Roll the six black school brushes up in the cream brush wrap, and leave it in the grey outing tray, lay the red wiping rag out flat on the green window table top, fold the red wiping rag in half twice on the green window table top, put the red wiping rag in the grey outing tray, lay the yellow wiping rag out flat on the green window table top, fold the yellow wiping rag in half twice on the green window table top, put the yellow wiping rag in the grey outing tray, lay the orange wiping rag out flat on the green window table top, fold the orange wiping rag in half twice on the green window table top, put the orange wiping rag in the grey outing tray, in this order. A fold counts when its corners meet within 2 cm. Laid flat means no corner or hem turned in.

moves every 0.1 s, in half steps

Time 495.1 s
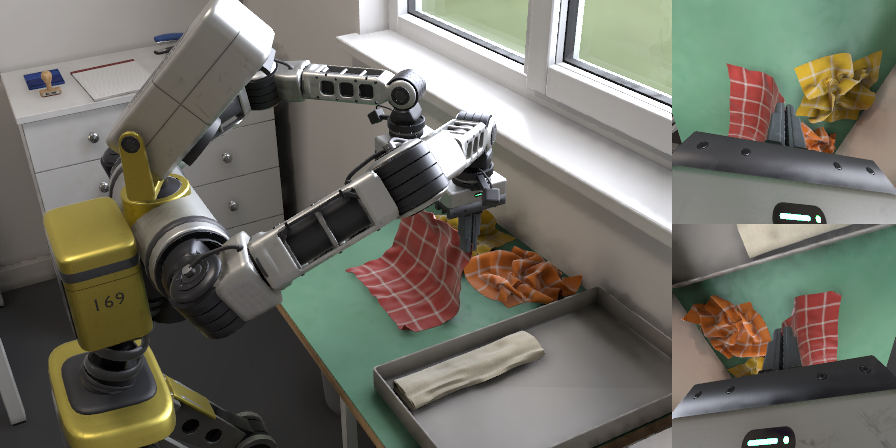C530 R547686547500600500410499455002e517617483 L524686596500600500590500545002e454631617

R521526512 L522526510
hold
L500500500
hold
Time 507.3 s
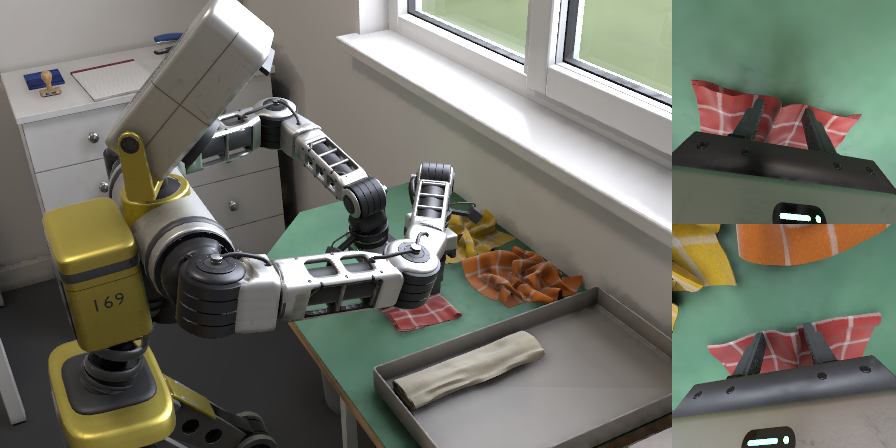C530 R530718568493600497545500411053e517665500 L507718558508600504455500589053e460651613

R501504498497500501493 L500504500499500502493
hold
hold
hold
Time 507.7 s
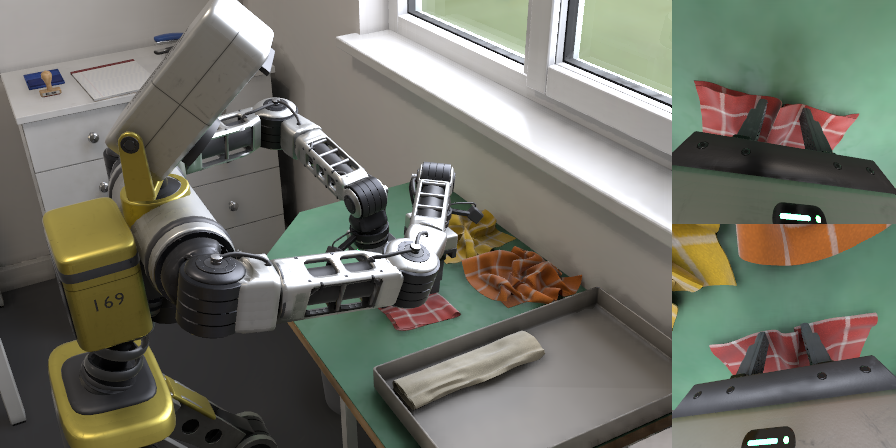C530 R530718568492600496545500411046e517665501 L507718558508600504455500589047e460651613

R500504500500500500493 L499504502500500500493
hold
hold
hold
R501504498498500499493 L500504500500500500493
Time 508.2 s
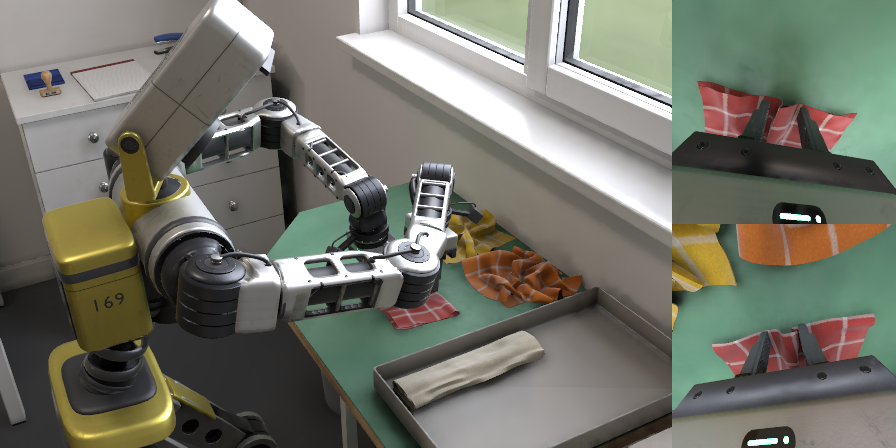C530 R530718568492600496545500411039e517665500 L507718558508600503455500589040e460651613

hold
hold
hold
R500504500500500500493 L500504500500500500493
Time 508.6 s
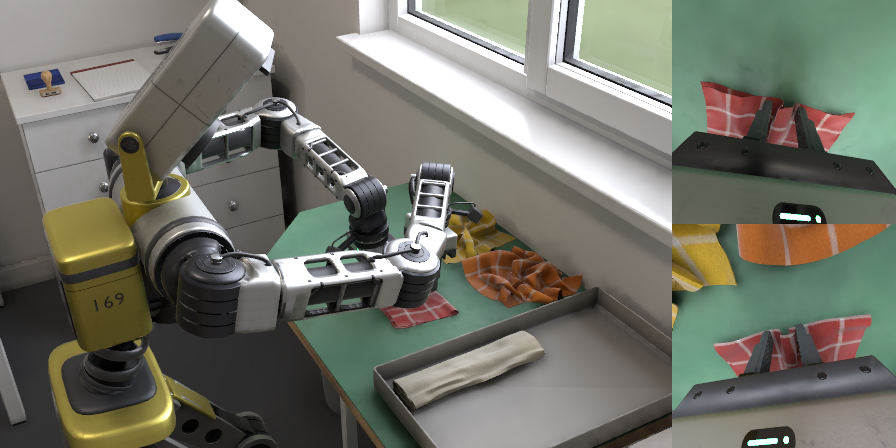C530 R530718568493600496545500411026e517665501 L507718558508600504455500589026e460651613

hold
hold
hold
R501504498499500502493 L500504500500500500493
hold
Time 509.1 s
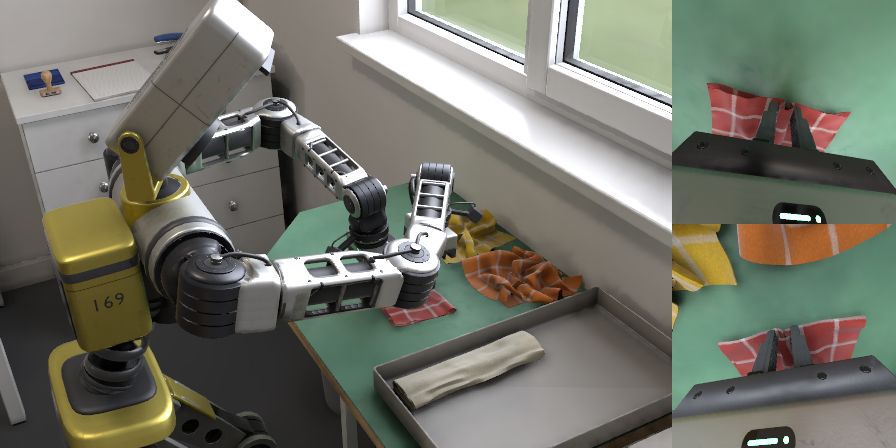C530 R530718568492600496545500411019e517665500 L507718558508600504455501589019e460651613

hold
hold
R501504498498502499493 L499504502499500502493
hold
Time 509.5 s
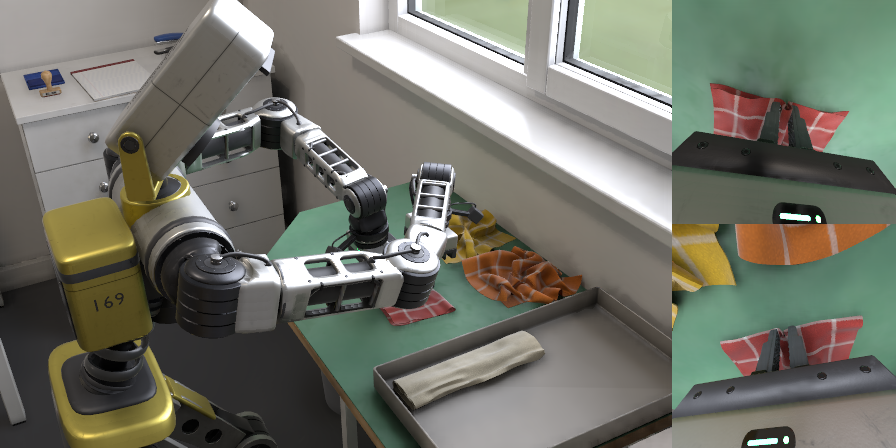C530 R530718568492600496545500410013e517665500 L507718558508600503455501589013e460651613

hold
hold
R502504501500500500493 L500504500502500501494
R502504501500500500493 L500504500502500501494
L500504500500500500495
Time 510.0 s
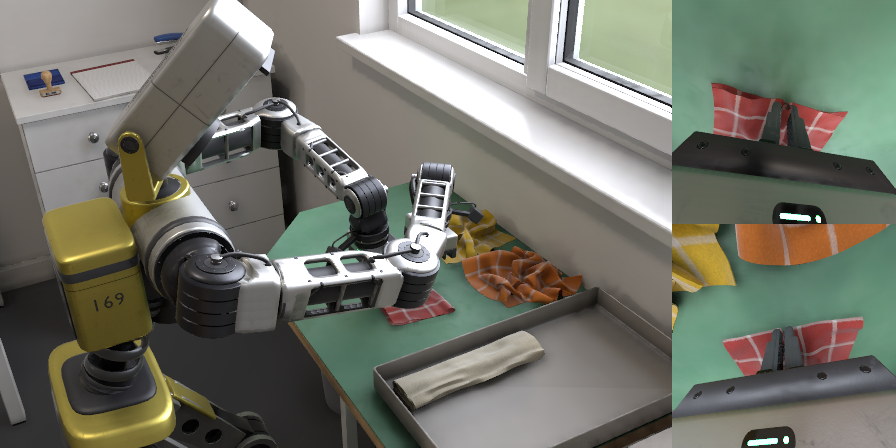C530 R530718568492600496545500411004e517665500 L507718558508600504455500590010e460651613

L499504502500500500495
L500504500500500500495
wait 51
R500498500 L497498501
R500490500 L497492501
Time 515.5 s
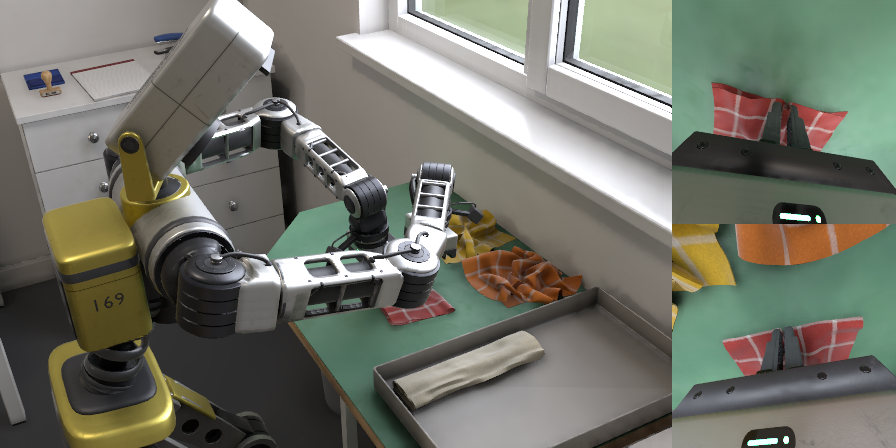C530 R530718568492600496545500411004e517665500 L507717558508600504455500590010e460651613

R502482501 L500484500
R502478501 L500478500
R500476500 L500474500
R499474502 L500474500
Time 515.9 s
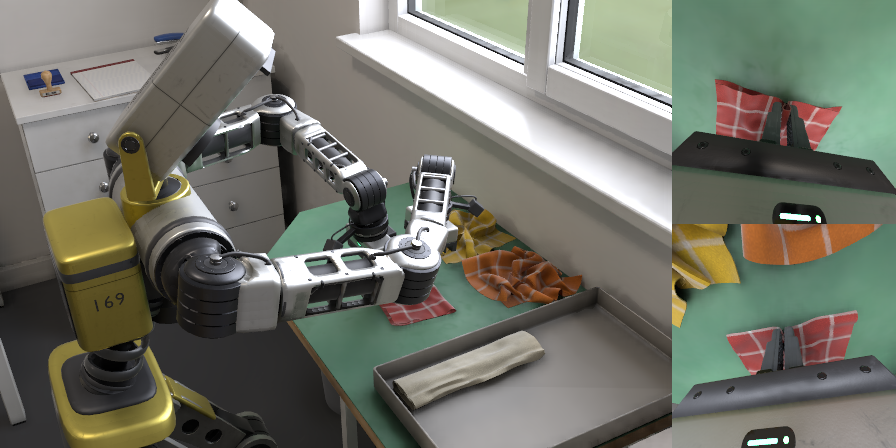C530 R530714568492600496545500410004e518663500 L507713558508600504455500590010e460649614

R499474502 L500474500
R499476502 L500476500
R500480500 L500480500
R500484500 L500484500
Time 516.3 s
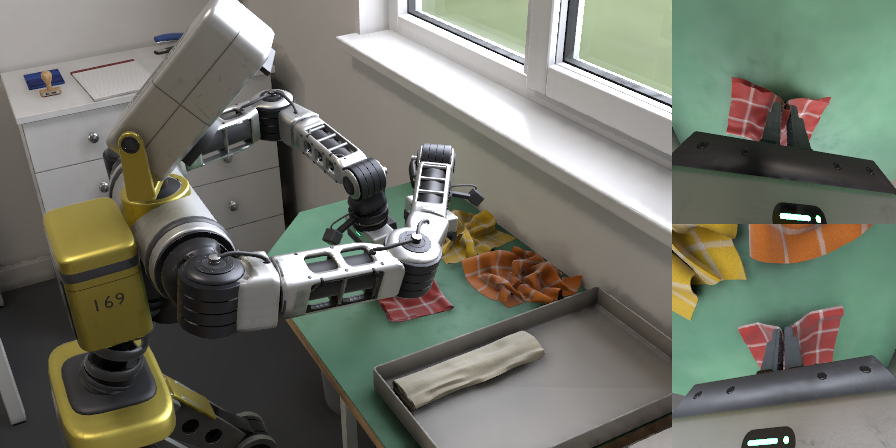C530 R530708569492600496545500411004e518661501 L507708558508600504455500590010e460646614

L500492500
R500498500
hold
L500500500
R500500500 L500498500
R500492500 L500492500
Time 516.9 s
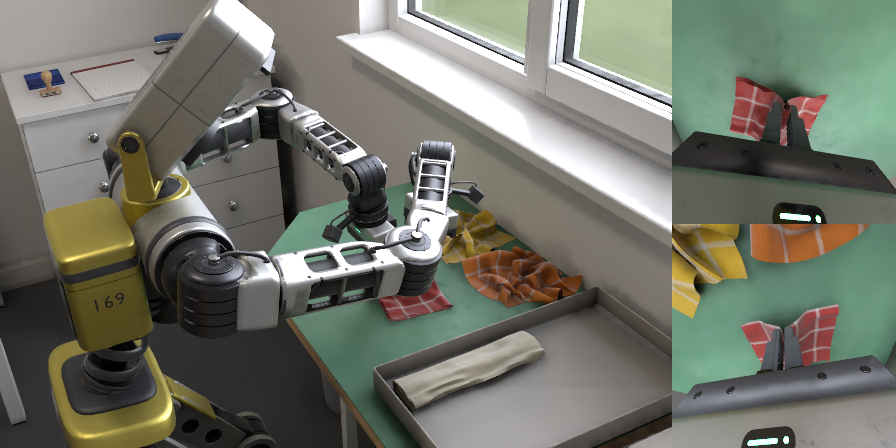C530 R530707569492600496545500410004e518660501 L507707558508600504455500589010e459646614

R500482500 L500484500
R499474502 L500476500
R499472502 L497472501
R497468503 L497468503
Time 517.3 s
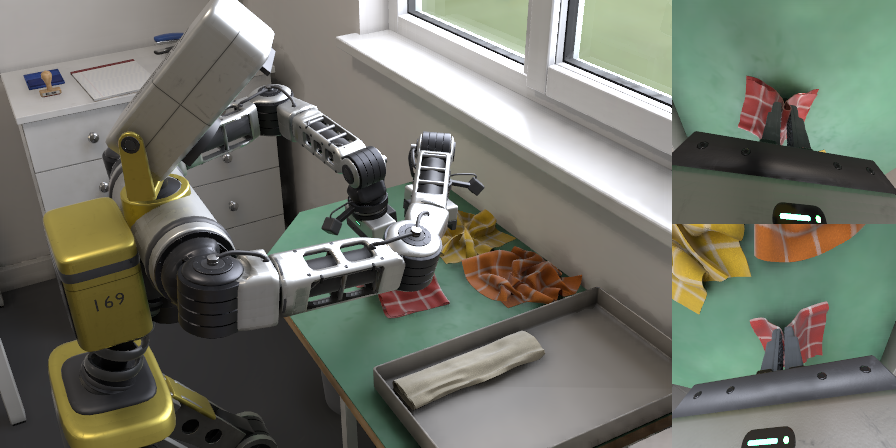C530 R530703569492600496545500410004e518658501 L507702558508600504455500589010e459644614

R494464504499500502500 L496464505501500498500e495476502
R493460508 L494462506e492470504
R490460511 L490460509e489476509
R485462514e492464516 L485462512e492490506
